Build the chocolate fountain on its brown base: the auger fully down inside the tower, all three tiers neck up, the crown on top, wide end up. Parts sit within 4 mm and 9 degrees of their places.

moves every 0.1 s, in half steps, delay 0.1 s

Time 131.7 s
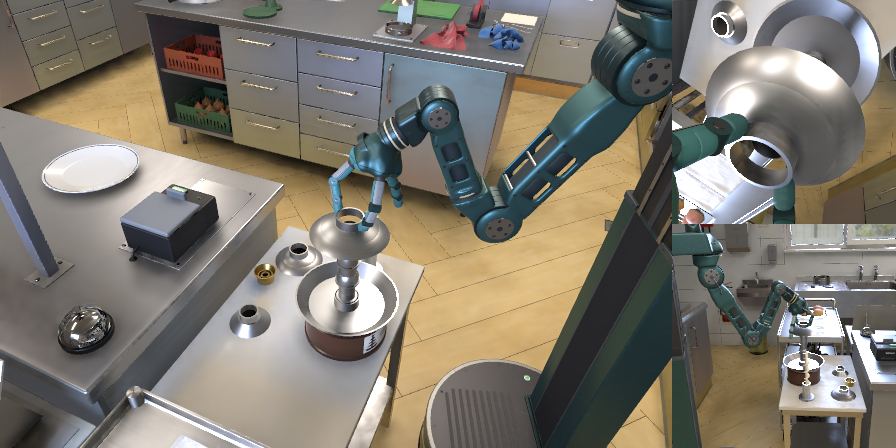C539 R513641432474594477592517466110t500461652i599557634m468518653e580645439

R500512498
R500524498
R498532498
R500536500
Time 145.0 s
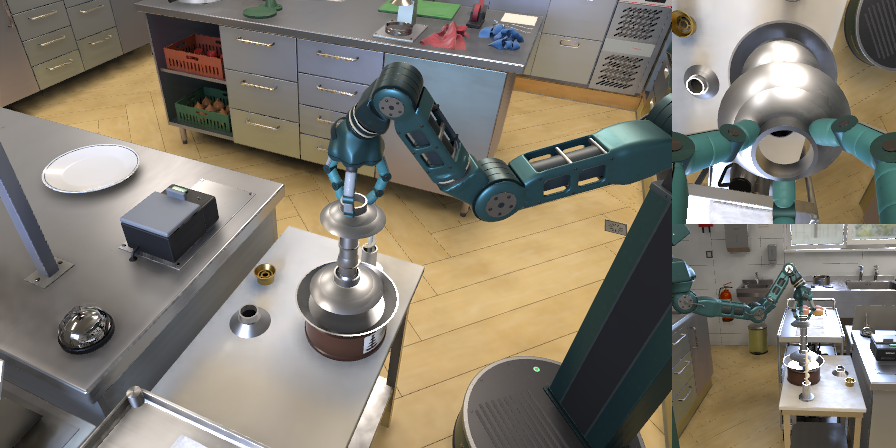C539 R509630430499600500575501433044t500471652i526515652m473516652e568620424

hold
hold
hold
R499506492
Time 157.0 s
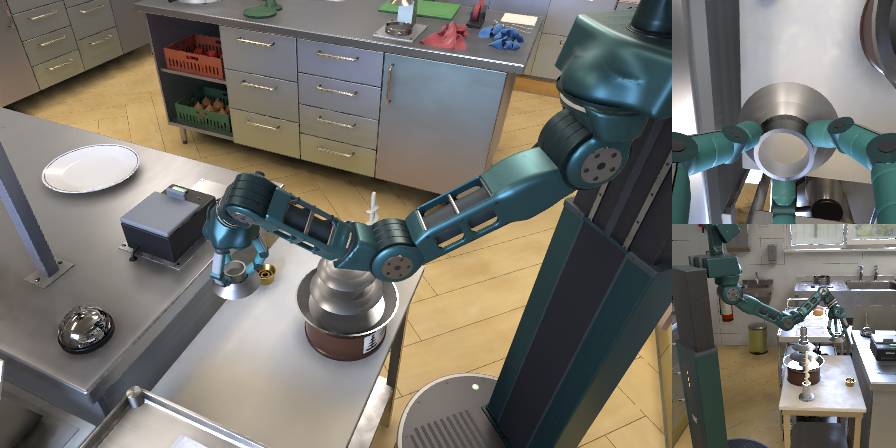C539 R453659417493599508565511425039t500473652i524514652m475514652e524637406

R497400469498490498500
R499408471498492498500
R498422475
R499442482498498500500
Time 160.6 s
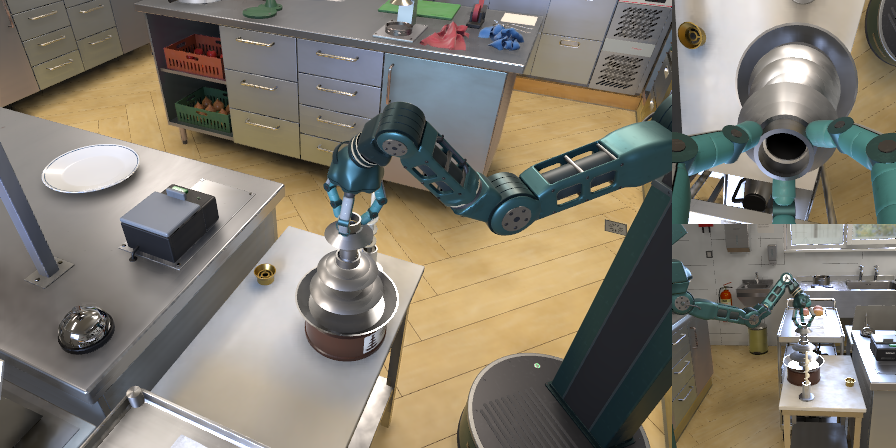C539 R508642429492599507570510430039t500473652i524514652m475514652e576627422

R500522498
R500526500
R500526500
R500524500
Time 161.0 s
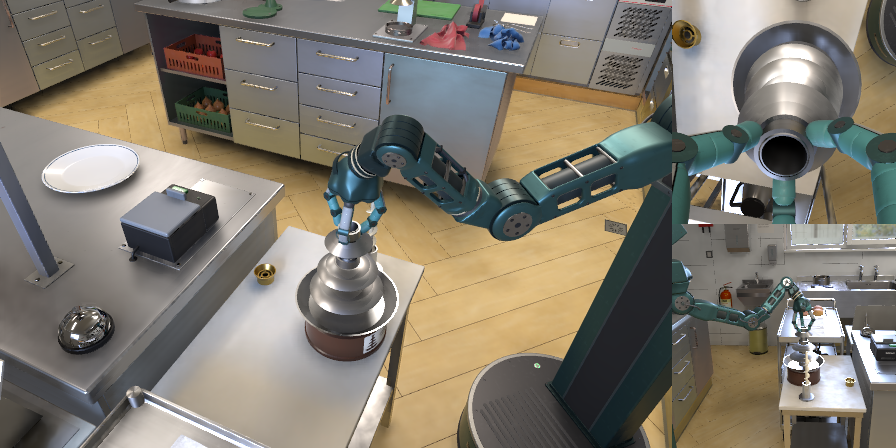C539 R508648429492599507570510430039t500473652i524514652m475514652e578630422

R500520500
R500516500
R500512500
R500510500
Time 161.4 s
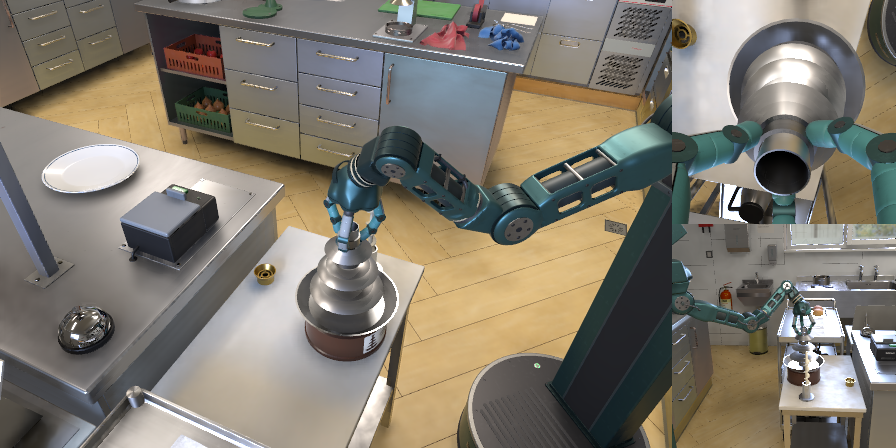C539 R508651429492599507570510430039t500473652i524514652m475514652e579632423

R500506500
hold
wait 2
R500502500500502500500t500506498i491494496m509494496
Rt500502499i497498499m503498499
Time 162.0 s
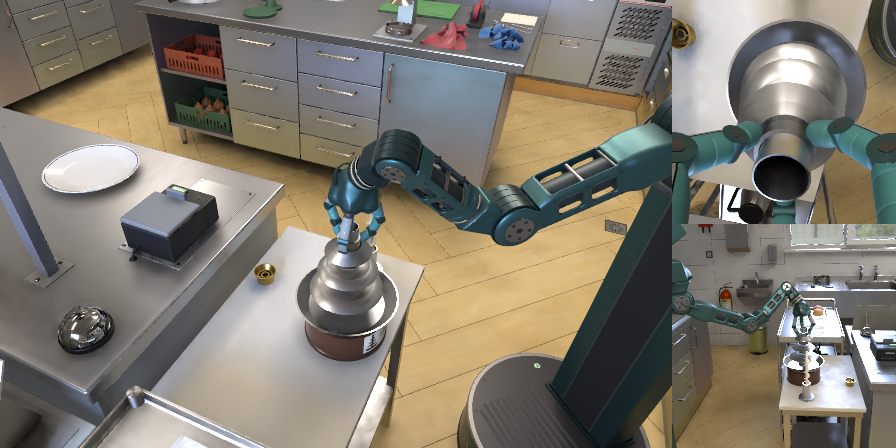C539 R508652429492599507570510430039t500473652i524514652m475514652e579633422

R500502500500502500500t500499500i501500500m499500500
Rt500499500i501501500m499501500
Rt500498500i502501500m498501500
R500498500t500498500i502501500m498501500
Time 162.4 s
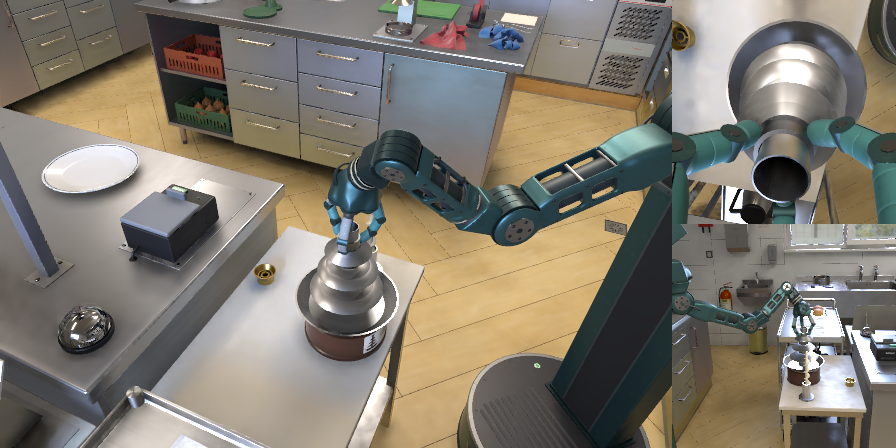C539 R508652429493599507569510429044t500471652i526515652m473516652e579633422

R500484500500498500500t500496500i503502500m497502500
R500468502i503502500m498501500
R503450509500498500500t500497500
R507438518i502501500
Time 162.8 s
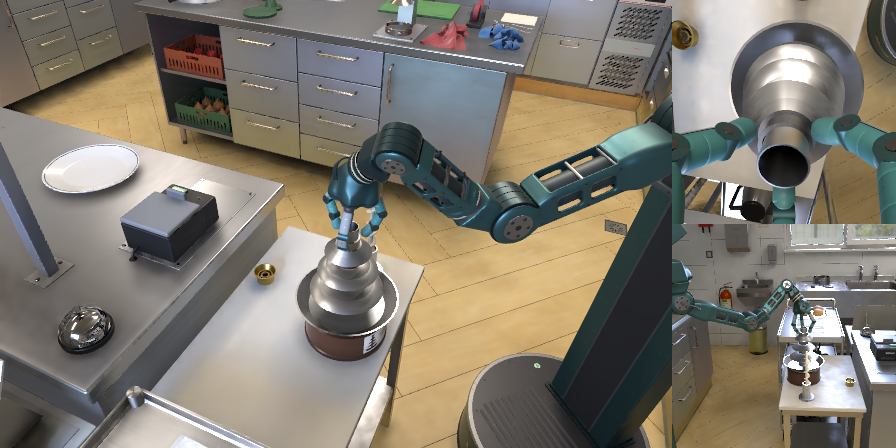C539 R508646429493599507570510430050t500467652i529516652m471517652e577629423

R512446535m499500500
R517464550498500498500
R518482556496500497500
R517496554496500497500
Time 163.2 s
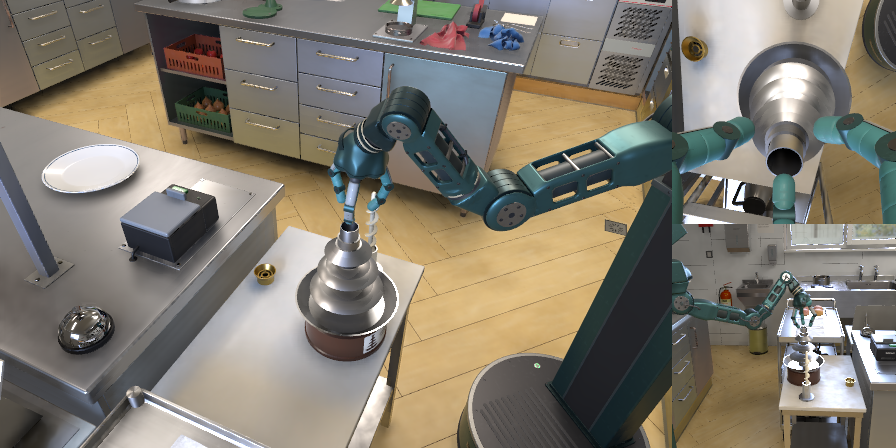C539 R512637438493600506571509430052t500466652i530517652m470517652e575627428

R515506543497500495500
R514508537t500499500
R517512550498498498500
R522520569497498495500
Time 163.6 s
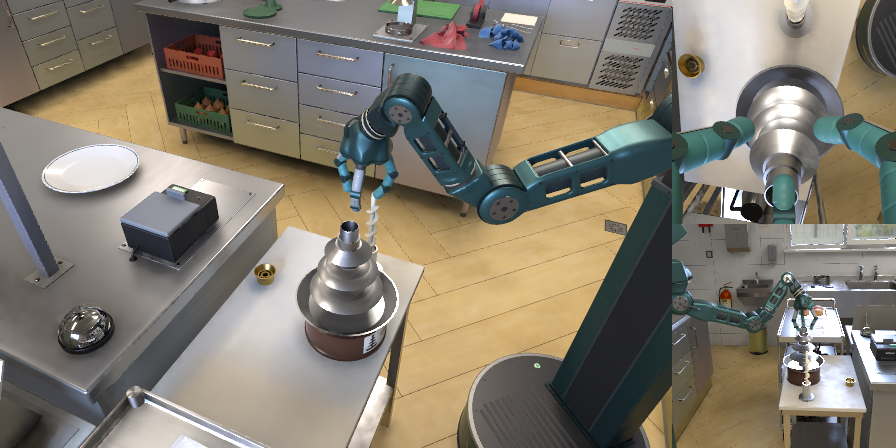C539 R515639448495600504571506430052t500466652i530517652m470517652e576630435

R527524586495500495500
R530526593495500495500
R529528587495500495500
R523526573
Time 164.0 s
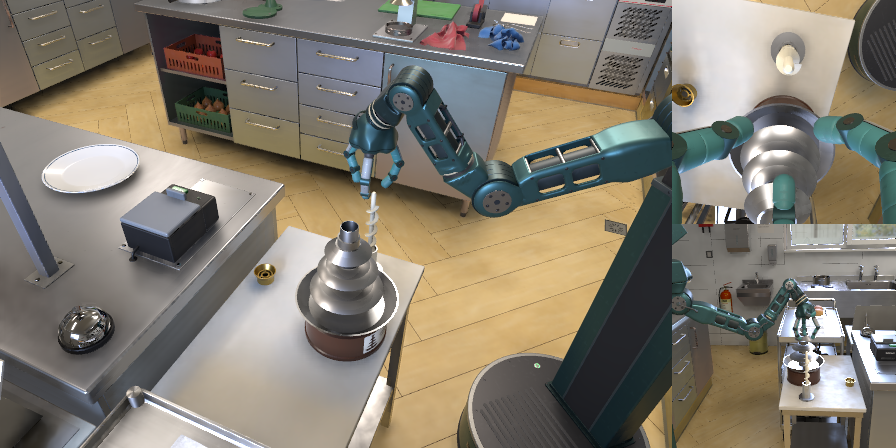C539 R521645467499600500571501430052t500465652i530517652m470517652e579635448

R517522550
R511518530500500500500
R505510515
hold
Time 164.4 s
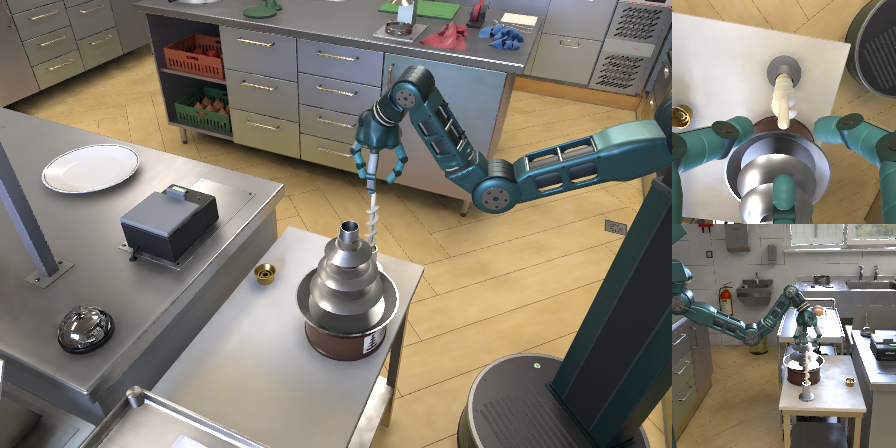C539 R524649475500600499572500430052t500465652i530517652m470517652e582637453

hold
hold
R498514498t500504500i496498500m504498500
R498532500
R500542500
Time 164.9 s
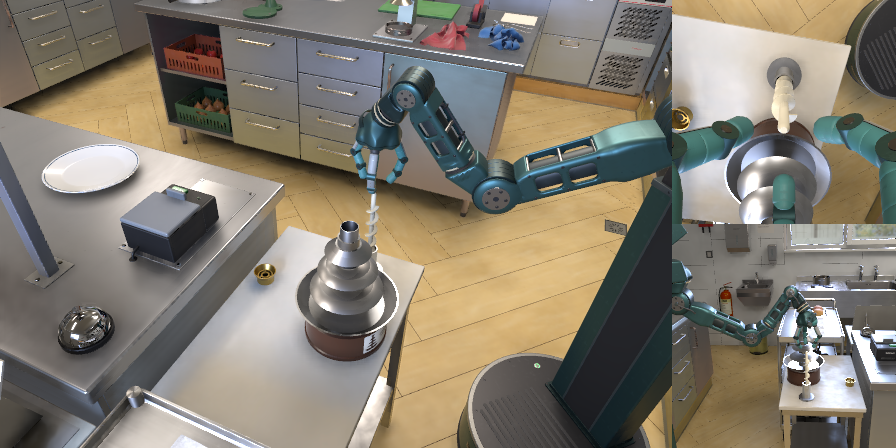C539 R523652475500600500572500430047t500468652i527516652m473516652e583639453

R500540500t500504500i496498500m504498500
R500532500m504498500
R500524500t500504500i496498500
R500512500t500504500i496498500m504498500
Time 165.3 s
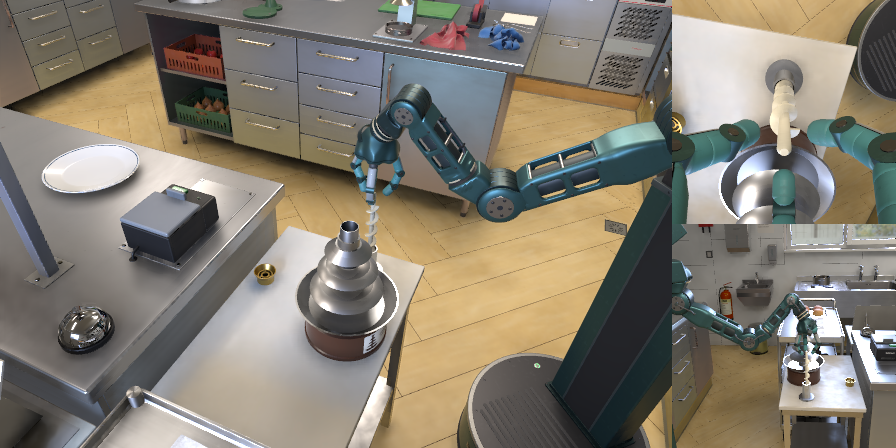C539 R523659475500600500571500430038t500472652i524514652m477514652e586643452

Rm504498500
Rt500504500i496498500
Rt500504500i496498500m504498500
Rm504498500
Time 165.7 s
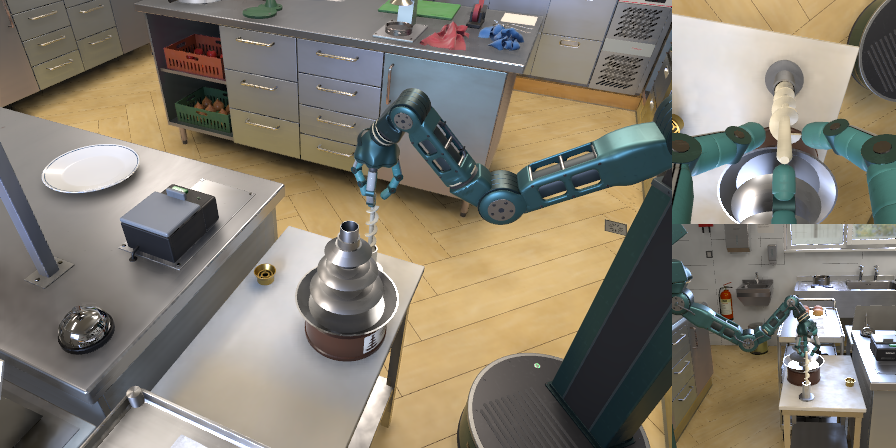C539 R523659475500600500571500430030t500476652i520512652m480512652e586644452

Rt500504500i496498500m504498500
Rt500504500i496498500m504498500
Ri496498500m504498500
Rt500504500i496498500m504498500
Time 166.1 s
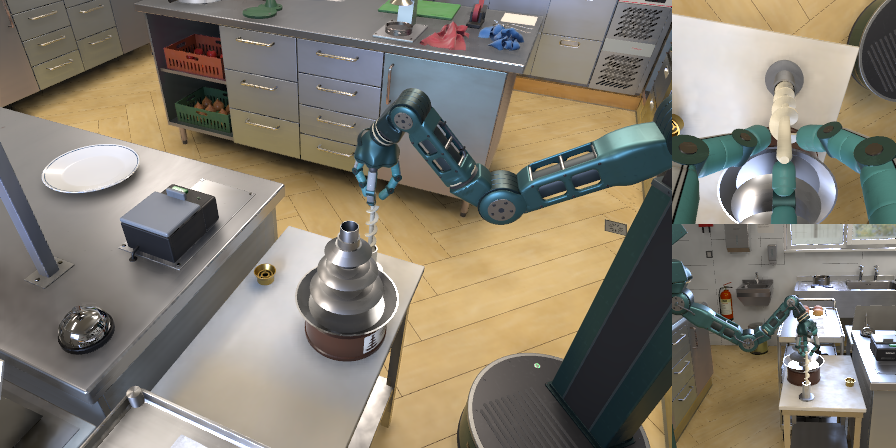C539 R523659475500600500572500430021t500481652i516509652m484509652e586644452

Rt500504500i496498500m504498500
Ri496498500m504498500
Rt500504500i496498500m504498500
Rt500504500i496498500m504498500
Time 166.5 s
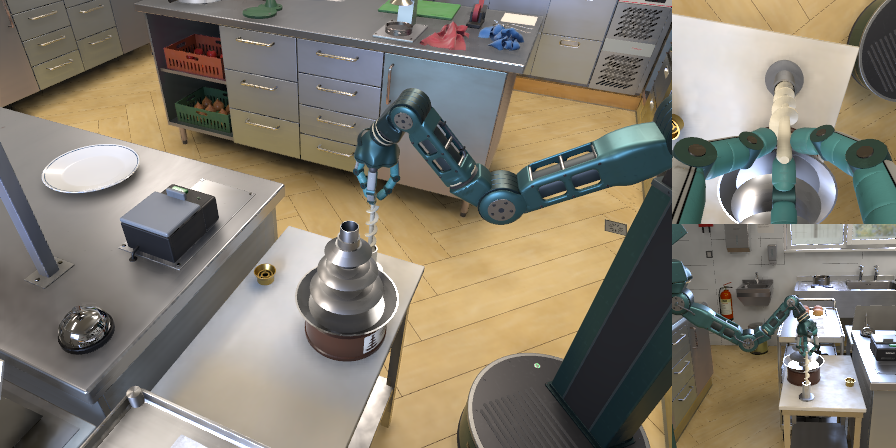C539 R523659475500600500572500430010t500486652i511507652m489506652e586644452

Ri496498500m504497500
Rt500503499i494497497m506497497
Rt500511494i485491490m515491490
R500500500t500518489i476486482m524486482
R500484500t500520488i475486480m525486480
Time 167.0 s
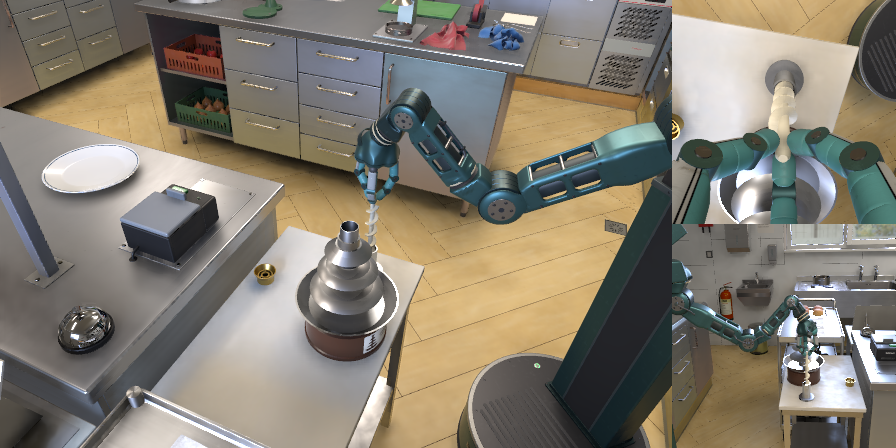C539 R523659475500600500572500430006t500488652i509505652m491505652e586644452

R500464500t500519488i476486481
R500438500m524486481
R502422500
R500422498t500518489
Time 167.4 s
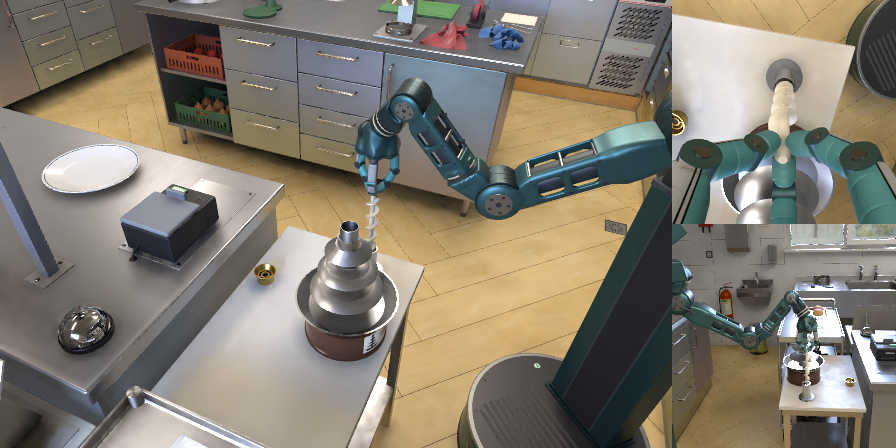C539 R523650475499600500572500430005t500488651i509505652m491505652e582637453

R498428498
R490430488500498498500
R481426480
R473418471500494500500
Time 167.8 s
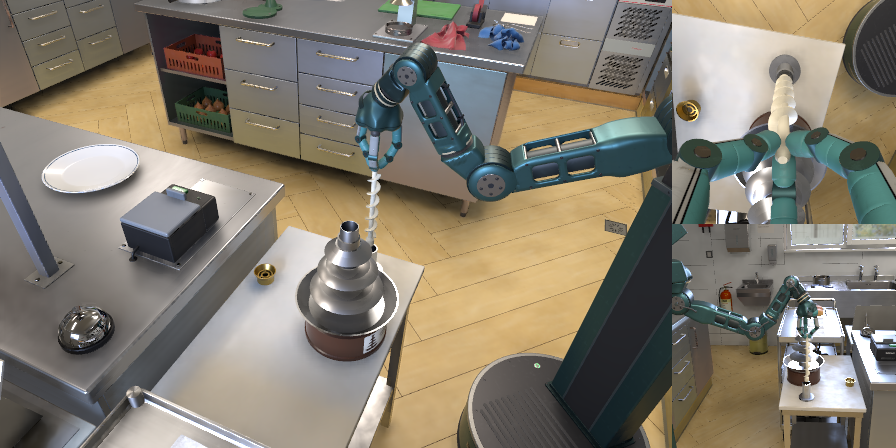C539 R522634474500600500572500431005t500488651i509505652m491505652e576625453

R468408464500490500500
R469402460500488500500
R473400459500488502500
R477402457500486502500
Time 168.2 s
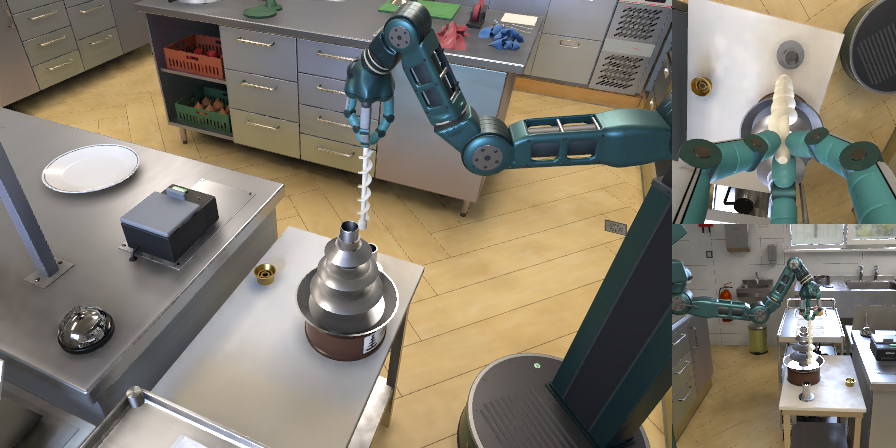C539 R516614466500600500577499436005t500488651i509505652m491505652e570605448

R480404454500486502500
R482410444500486500500
R481416434500486500500
R484430420500486502500
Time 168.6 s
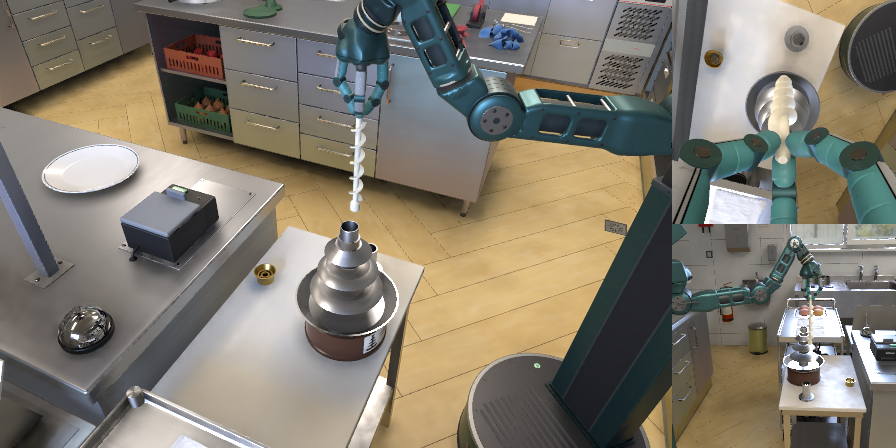C539 R511594455501600500583499444005t500488651i509505652m491505652e569584441

R488444408500488502500
R490462409500490500500
R495478416500494500500
R497494438
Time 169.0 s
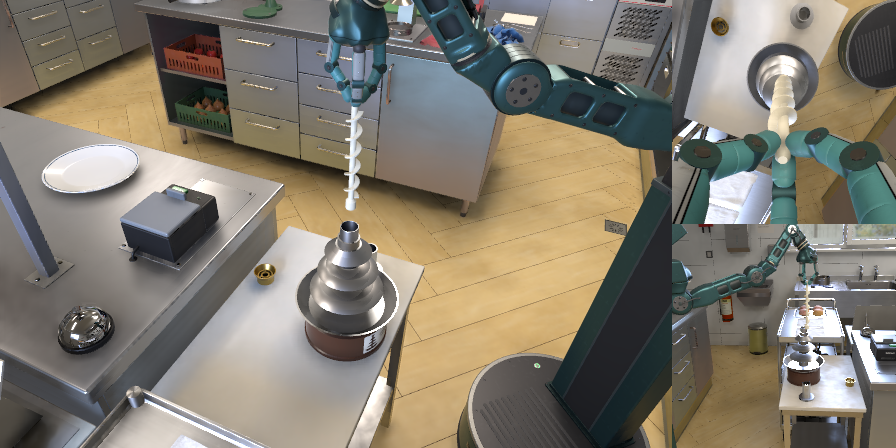C539 R509584436500600500588500452005t500488651i509505652m491505652e572571430

R497504461
R497504483
hold
hold
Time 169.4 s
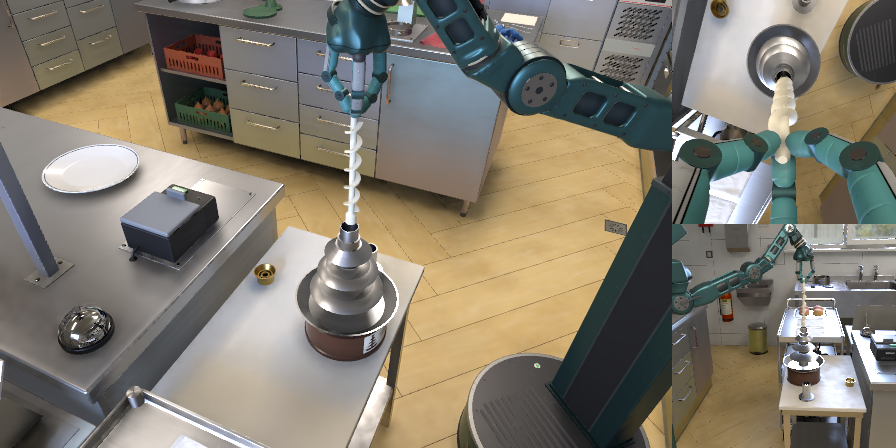C539 R508584428500600500588500452005t500488651i509505652m491505652e572570426

hold
hold
R500504498
R498508498
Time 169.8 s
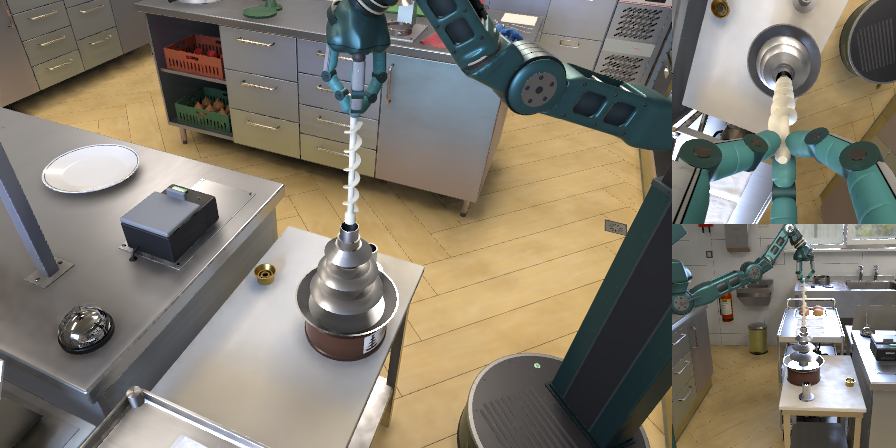C539 R508584428500600500588500452005t500488651i509505652m491505652e572571426

R498512500
R500512500
R500510500
R500510500
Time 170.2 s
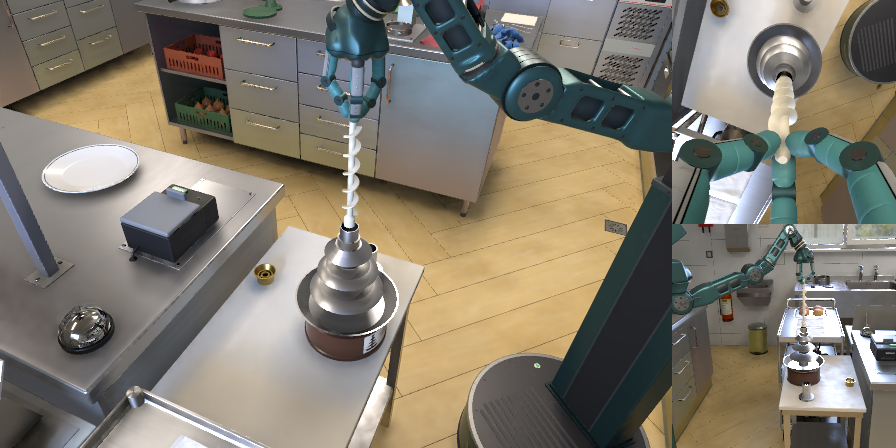C539 R508586428500600500588500452005t500488651i509505652m491505652e571574426

R498510500
R498510498i477486482m523486482
R498510498
R498510498
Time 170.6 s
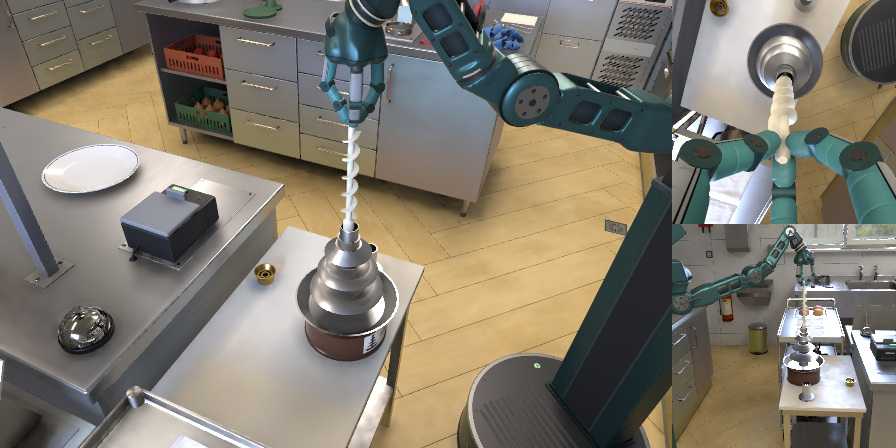C539 R508589428500600500588500452005t500488651i509505652m491505652e571576426

R498510500
R498510500
R498510500
R500510500
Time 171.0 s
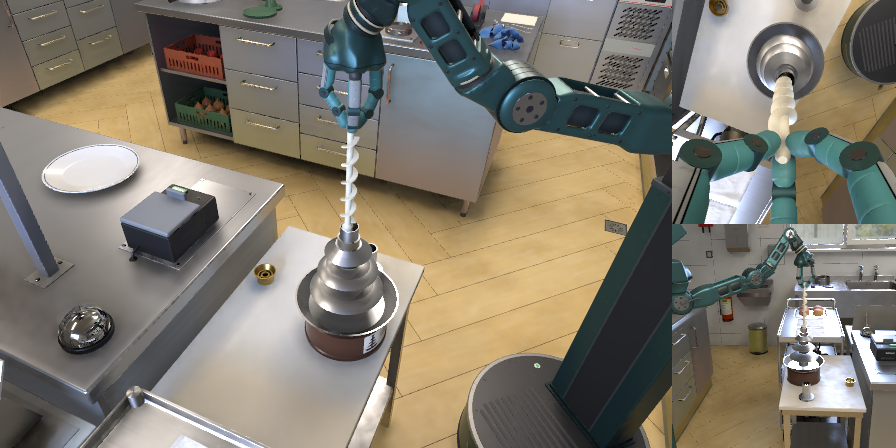C539 R507591428500600500588500452005t500488651i509505652m491505652e570578426

R500510498
R500510498
R500510500t500519489i477485483m523485482
R500510500i477485483m523485482
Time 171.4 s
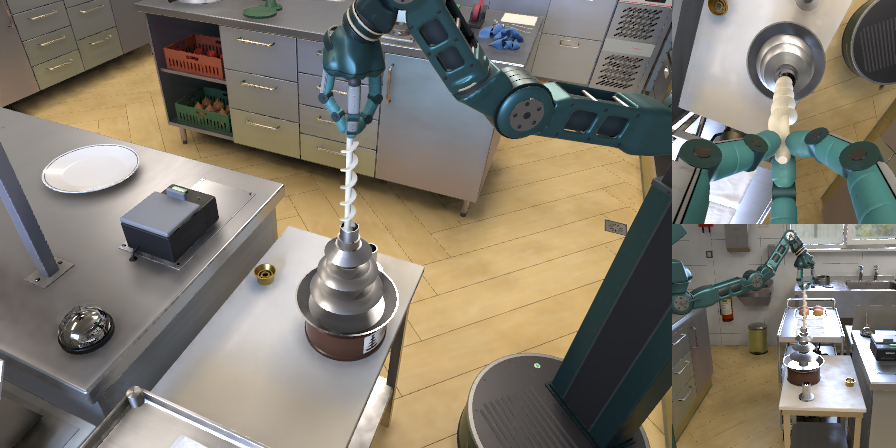C539 R507593428500600500588500452005t500488651i509505652m491505652e570581426

Ri477485483m523485482
Ri477485482m523485482
R502500500i477485482m523485482
Ri477485482m523485482
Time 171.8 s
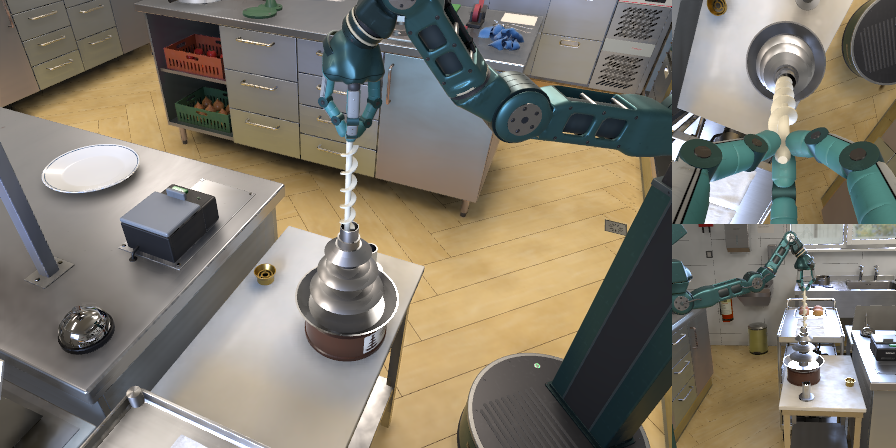C539 R507594428500600500588500452005t500488651i509505652m491505652e570582426

Ri477485482m523485482
R500502500i477485482m523485482
R500512500i477485482m523485482
R502524502500500502500i477485482m523485482
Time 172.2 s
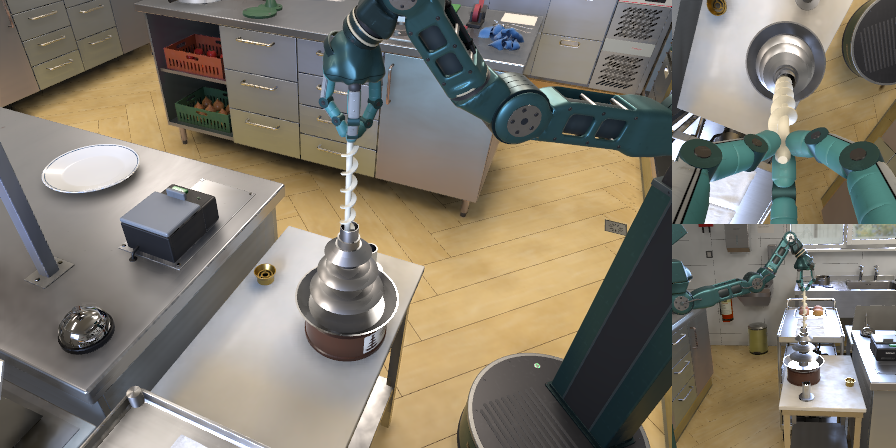C539 R507595428500600500588500452005t500488651i509505652m491505652e570583426

R502534502i477485482m523485482
R502542500i477485482m523485482
R504552501i477485482m523485482
R506560503i477485482m523485482
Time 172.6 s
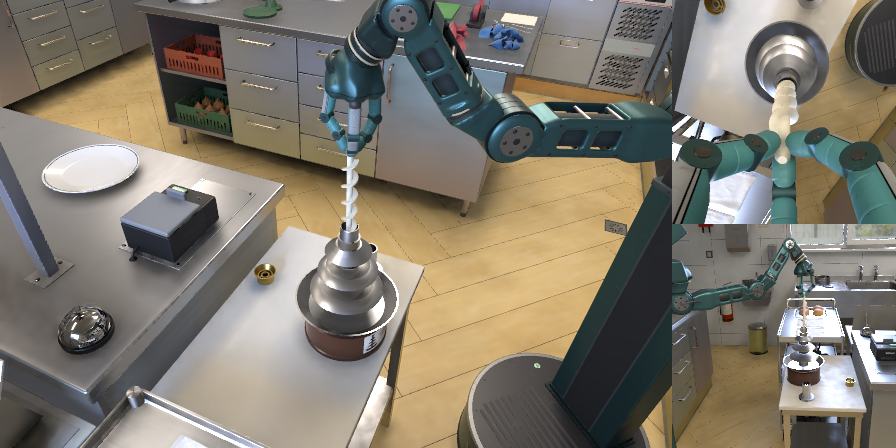C539 R508604428499600499588501452005t500488651i509505652m491505652e569594426

R504566503i477485482m523485482
R502570500i477485482m523485482
R500574500i477485482m523485482
R500578500i477485482m523485482
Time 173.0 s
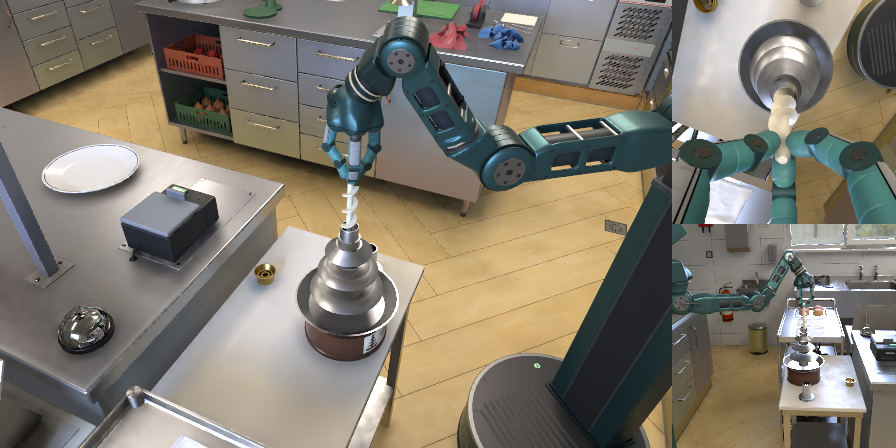C539 R508619428499600500588501452005t500488651i509505652m491505652e570609426

R500576500i477485482m523485482
R500568500i477485482m523485482
R500552500i477485482m523485482
R500536500i477485482m523485482
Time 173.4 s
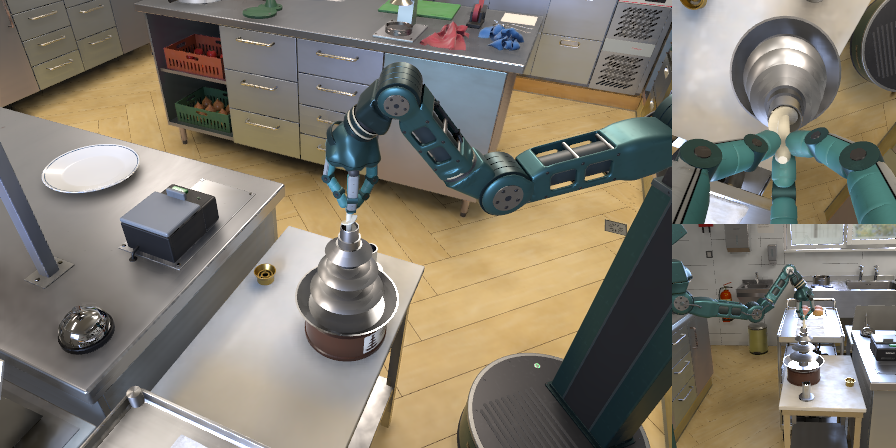C539 R508635428499600499588500452005t500488651i509505652m491505652e573620427

R502518500i477485482m523485482
Ri477485482m523485482
Ri477485482m523485482
Ri478485482m523485482
Ri478485482m523485482
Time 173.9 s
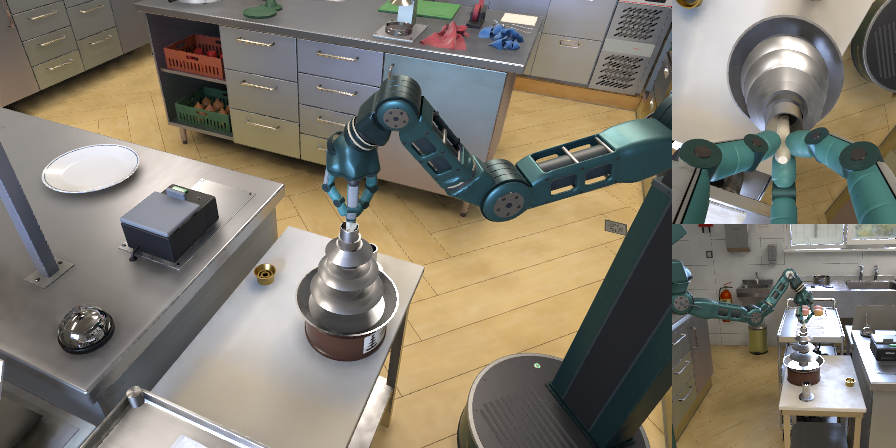C539 R508636428499600499588501452005t500488651i509505652m491505652e574622427

R500504498i478485482m523485482
R500508498i478485482m523485482
R500510500i478485482m523485482
R500508500i478485482m523485482
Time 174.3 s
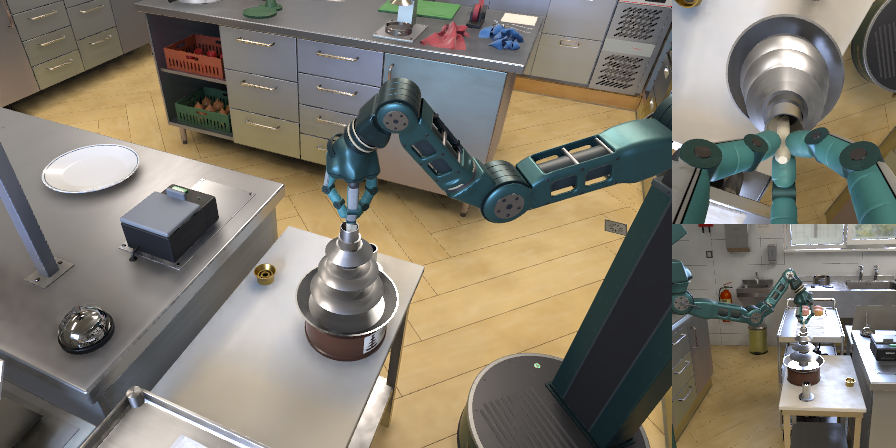C539 R508638428499600500588501452005t500488651i509505652m491505652e574623427

R500508500i478485482m523485482
R500508500t500519488i478485482m523485482
R500508500i478485482m523485482
R500508500i478485483m523485482
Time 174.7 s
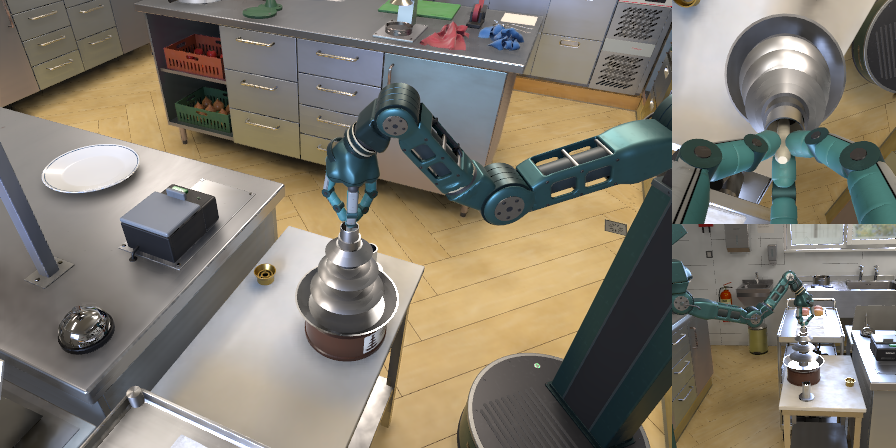C539 R508640428499600500588501452005t500488651i509505651m491505652e575624427

R500506500i478485483m523485482
Ri478485483m523485482
Ri478485483m523485482
Ri478485483m523485482
Rt500514492i483488488m518488487
Rt500505498i494496497m506496497
R500502500500502500500t500499500i501500500m499500500
Rt500499500
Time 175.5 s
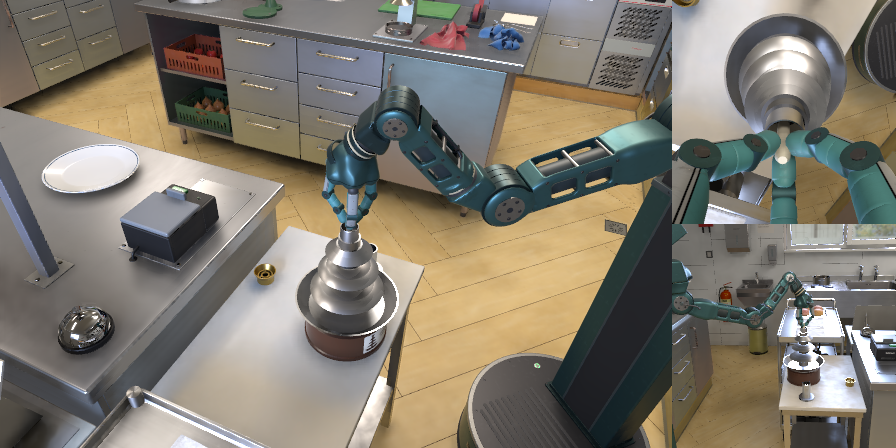C539 R508640428499600499588501452006t500487652i510506652m491505652e575625427

Rt500498500i501501500m499501500
Rt500498500i502501500m498501500
R500500500t500494500i506503500m494504500
R500488500t500488500i512507500m488507500
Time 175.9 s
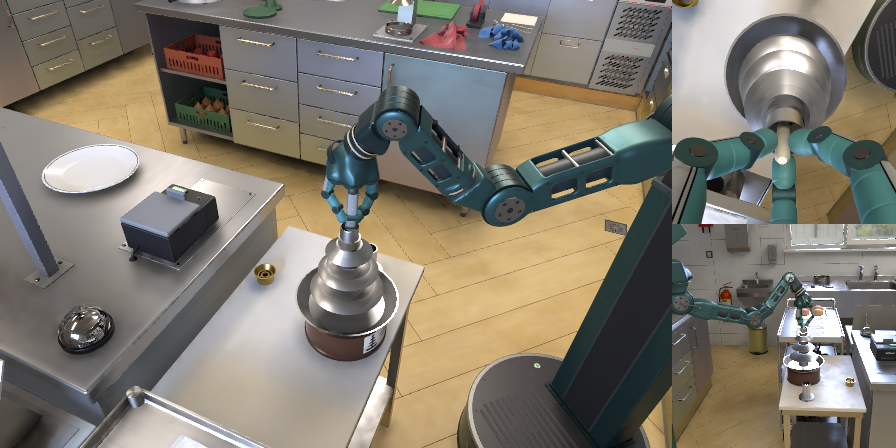C539 R508641428499600500587500451011t500485652i512507652m489507652e575625427

R500476500500498500500t500483500i515509500m485509500
R500464500t500481500i517510500m483510500
R500458500t500481500i517510500m483510500
R500464500t500486500i514508500m486508500
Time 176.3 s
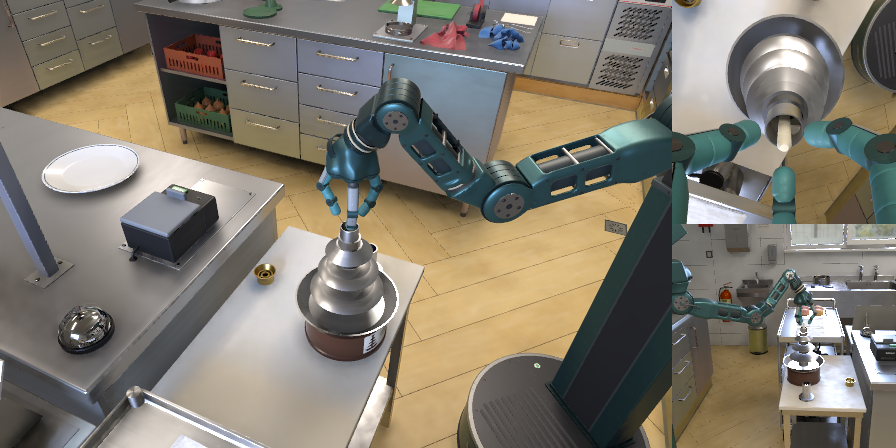C539 R508635428499600499588500452050t500465652i528516652m472516652e573620427

R500474500t500493500
R500486500
hold
hold
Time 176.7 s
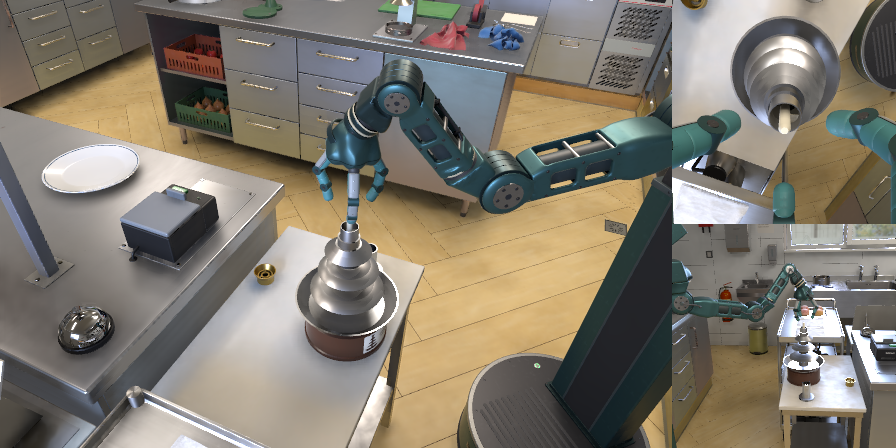C539 R508630428499600500588500452073t500455652i539522652m461522652e572617426

B501500500
B507500499
B519500497
B533500494
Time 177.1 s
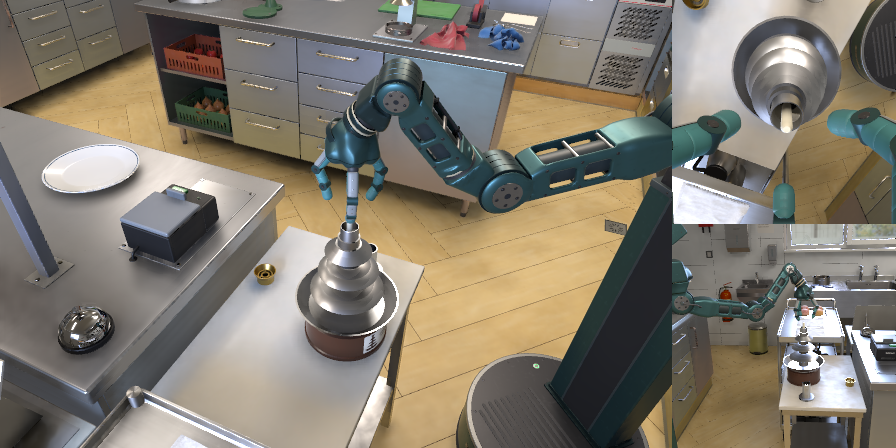C539 R506629428499600499588501452073t500455652i539523652m461522652e569617425

B545500492
B554500491
B560499490
B563499489
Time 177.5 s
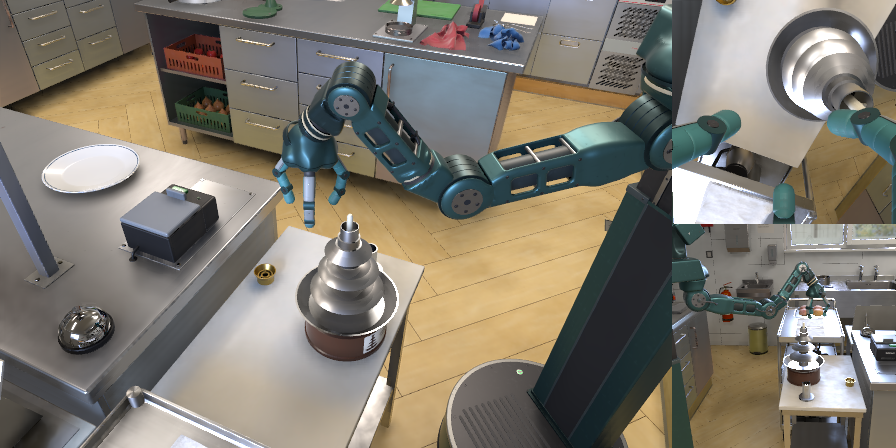C539 R484630424499600500586500449073t500455652i539523652m461522652e548617421

B562499491
B557500492
B550500493
B540500493
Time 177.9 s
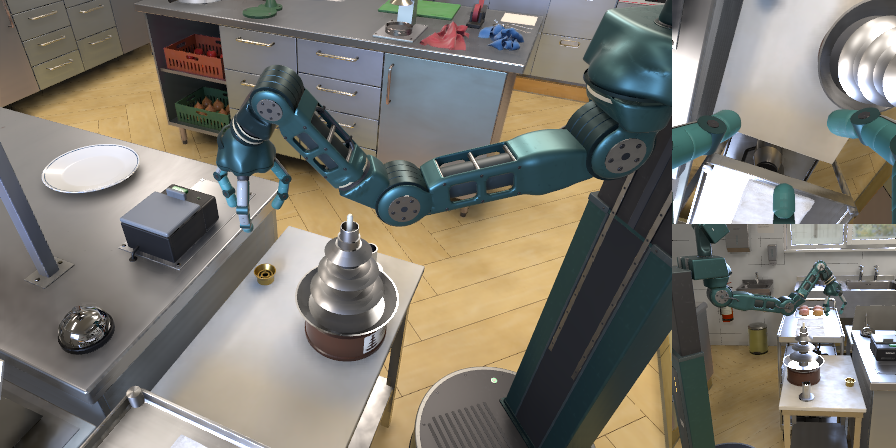C539 R459631421500600500585500447073t500455652i539523652m461522652e524617416

B528500494
B515500497
hold
hold
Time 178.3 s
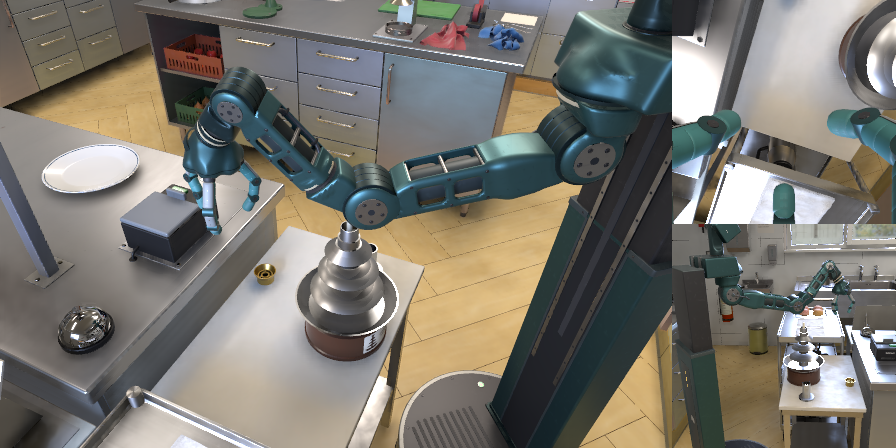C539 R451631421500600500584500446073t500455652i539523652m461522652e516617415

hold
hold
hold
hold
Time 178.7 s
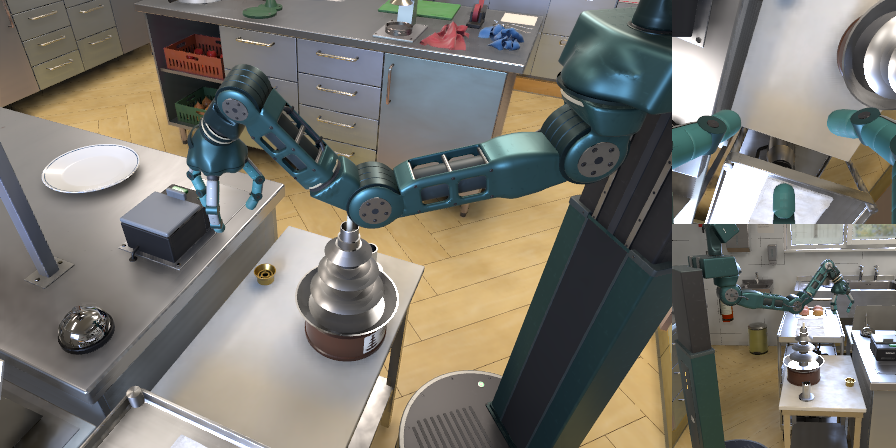C539 R452630421499600500584500446073t500455652i539523652m461522652e516617415

hold
hold
R502508511500502500500
R500522524498506500500
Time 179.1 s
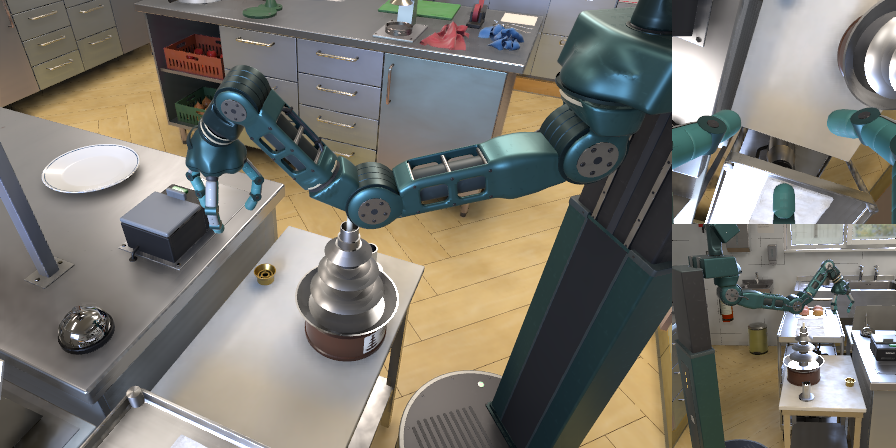C539 R452631421499600500584500446073t500455652i539523652m461522652e516618415

R496538542496510499500
R498550558494516499500
R498562569492522499500
R499566575490526500500
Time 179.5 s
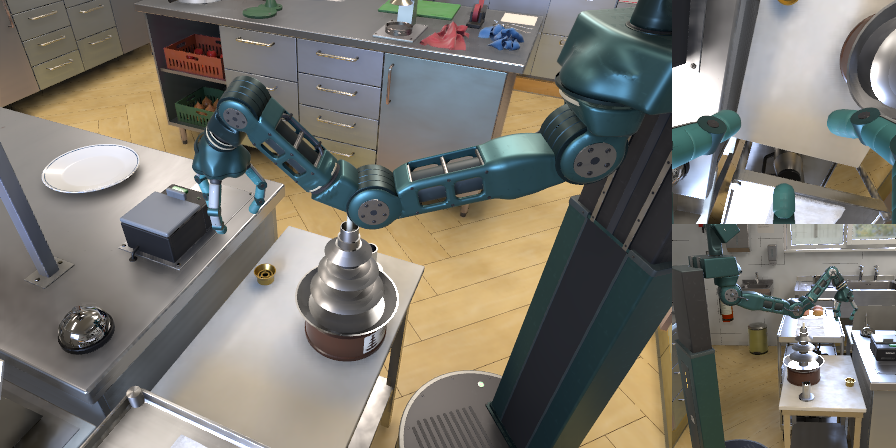C539 R452641433500600495577497437073t500455652i539523652m461522652e518623422

R501570575490530500500
R501570571490532500500
R504570568488532500500
R507570564487532502500
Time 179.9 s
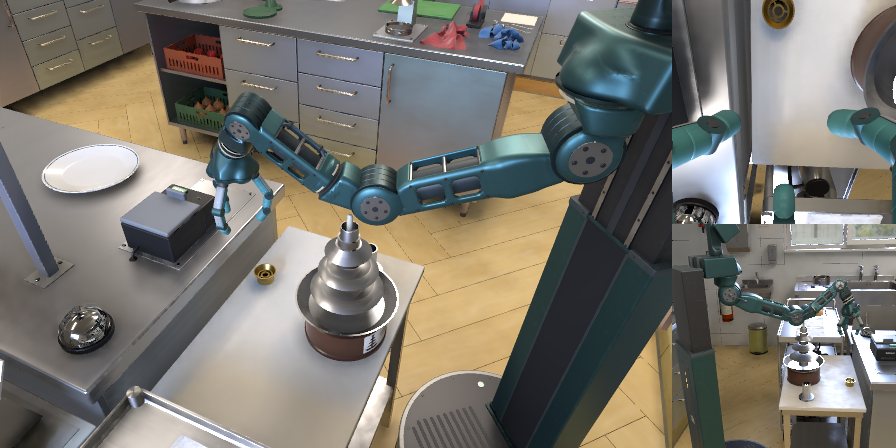C539 R452658450498599486558490419073t500455652i539523652m461522652e521629432

R512572557489534504500
R517578550489534504500
R521584542489532504500
R524588535491532504500
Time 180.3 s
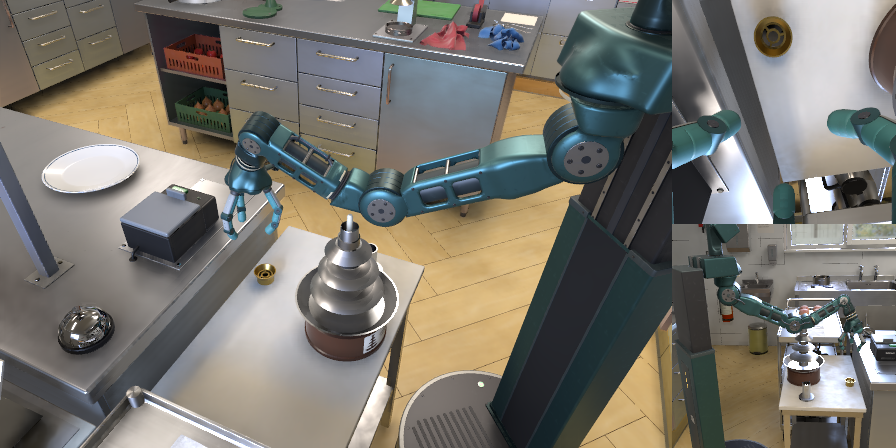C539 R455673459491597479540484410073t500455652i539523652m461522652e527637439

R522594526491530504500
R518596524491528504500
R511588520493522503500
R503576517495518503500
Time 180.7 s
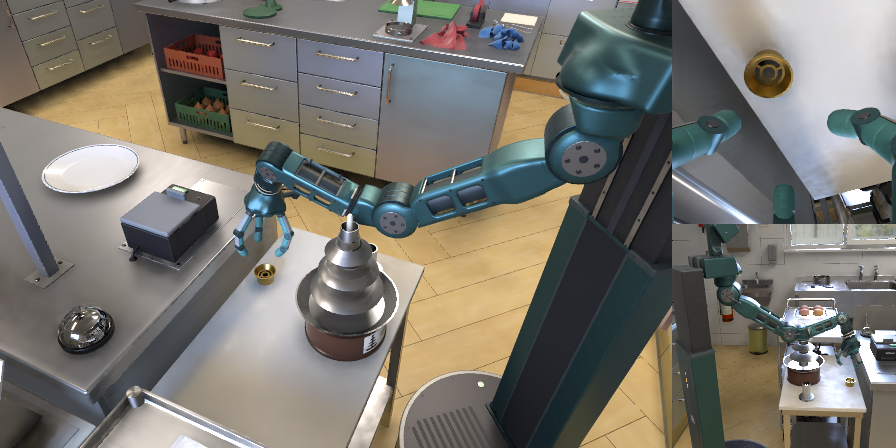C539 R458695465483595475520479404073t500455652i539523652m461522652e533645441

R498556512497512504500
R499538508500506502500
R497518504
hold
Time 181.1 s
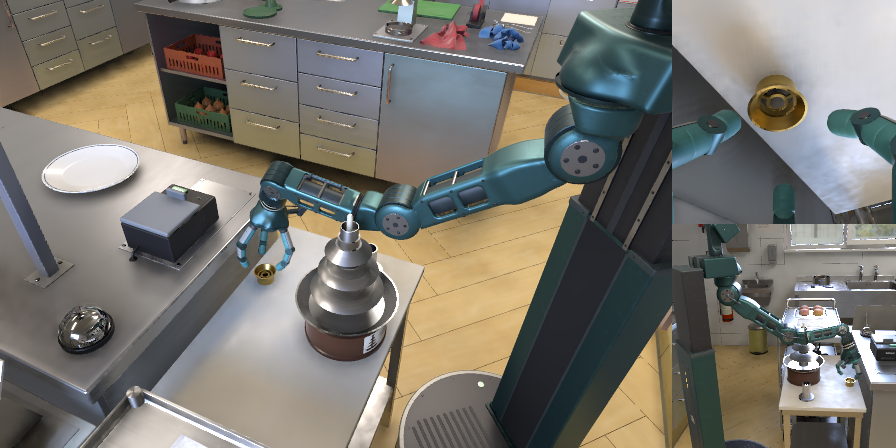C539 R458702466481595475516478404073t500455652i539523652m461522652e534646442

R500498500500500500500
hold
R500502500t500502500i498499500m502499500
R500512500t500504500i496498500m504498500
